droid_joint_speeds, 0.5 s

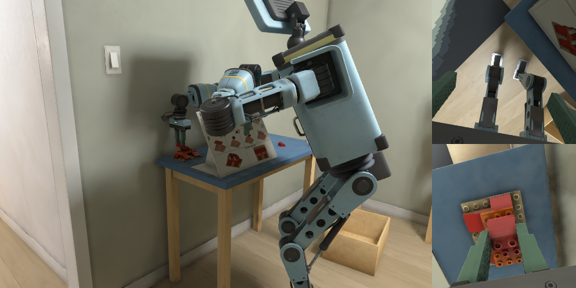R joints 105 19 -94 56 85 -77 -17, 635 -171 81, 0 1 -100, 82 -57 0, 30. L joints 95 28 -67 143 88 -112 111, 279 107 228, 0 0 -100, 0 -100 0, 110. Torso joints 410. Base. Camera 193 1334 492, 17 -95 -26, -99 -17 1

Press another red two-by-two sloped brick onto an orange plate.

[-0.04, -0.02, 0.00, -0.04, -0.02, 0.03, -0.02, 0.99, 0.00, 0.00, 0.00, 0.00, 0.00, 0.00, 0.00, 0.00, 0.000, 0.000, 0.000, 0.000]
